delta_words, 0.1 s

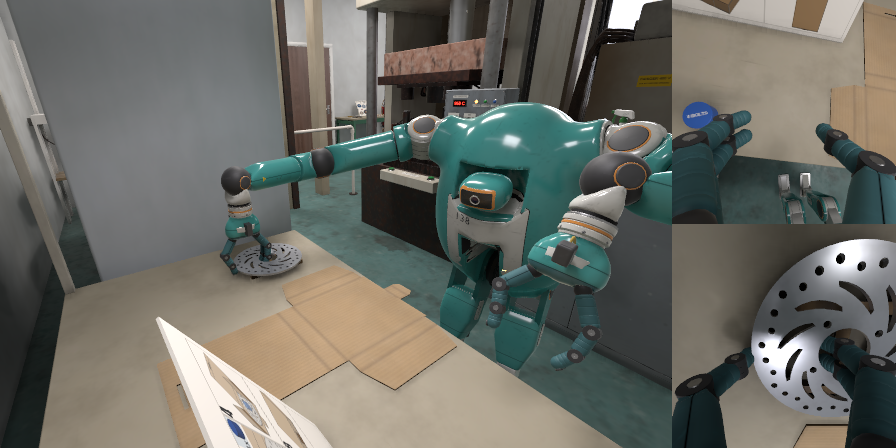R -254 430 800, -1 100 1, 78 0 62, 65, tips 0 -38 145, 12 43 146, -12 45 146. L 249 319 364, -46 85 -25, -63 -12 77, 71, tips 0 44 145, 12 -44 147, -12 -44 147. Base. Camera 447, -1 37 93, 100 3 0

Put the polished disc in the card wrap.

R up 4 tipnear 2 tipleft 3 close 20t500526494i500475497m500477498 L right 0 open 1t500500500i500500500m500500500
